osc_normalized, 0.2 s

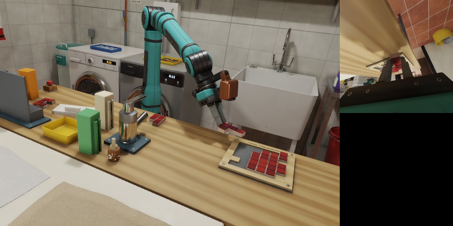R 524 407 65, 30 52 -80, -87 50 0, 24. Camera 1385 408 441, -89 -20 -40, -25 96 8

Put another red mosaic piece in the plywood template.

[0.131, 0.259, 0.003, 0.003, -0.005, 0.189, 1.00]
